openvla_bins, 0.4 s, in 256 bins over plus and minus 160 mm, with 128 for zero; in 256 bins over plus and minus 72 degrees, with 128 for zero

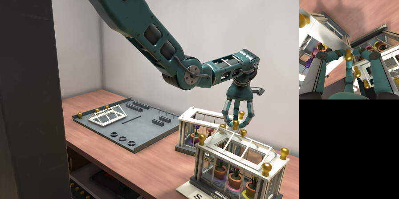R 323 88 925, -5 98 20, -25 18 -95, 25, tips 0 -21 152, 18 10 152, -18 10 152. Base. Camera 573, 2 -94 -34

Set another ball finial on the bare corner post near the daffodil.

127 127 127 122 48 98 44 128 127 127 128 128 128 128 128 128 128 128 128
